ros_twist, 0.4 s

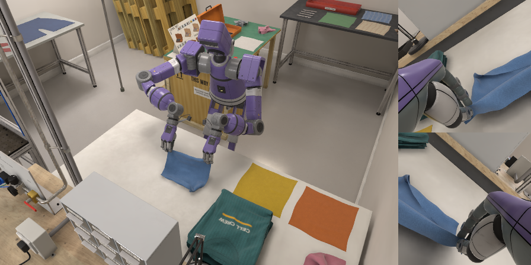R 567 -94 905, 10 1 -99, 99 2 10, 0, tips 16 42 122, 20 56 124, 4 56 123, -12 54 121. L 562 122 905, 10 0 -99, -99 -2 -10, 0, tips 16 -43 123, 21 -57 125, 4 -58 124, -13 -54 122. Base. Camera 1565 534 2067, -68 -31 -67, -40 92 -2

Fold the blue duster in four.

right_twist: {linear: {x: -0.002, y: -0.001, z: 0.153}, angular: {x: 0.00, y: -0.24, z: 0.00}}
right_gripper: {position: 0.000}
right_thumb: {thumb_x: 0.000, thumb_y: 0.000, thumb_z: 0.000}
right_index: {index_x: 0.000, index_y: 0.000, index_z: 0.000}
right_middle: {middle_x: 0.000, middle_y: 0.000, middle_z: 0.000}
right_ring: {ring_x: 0.000, ring_y: 0.000, ring_z: 0.000}
left_twist: {linear: {x: -0.002, y: 0.000, z: 0.155}, angular: {x: 0.01, y: -0.25, z: 0.00}}
left_gripper: {position: 0.000}
left_thumb: {thumb_x: 0.001, thumb_y: -0.003, thumb_z: -0.001}
left_index: {index_x: 0.000, index_y: 0.000, index_z: 0.000}
left_middle: {middle_x: 0.000, middle_y: 0.000, middle_z: 0.000}
left_ring: {ring_x: 0.000, ring_y: 0.000, ring_z: 0.000}
cmd_vel: {linear: {x: 0.000, y: 0.000}, angular: {z: 0.000}}
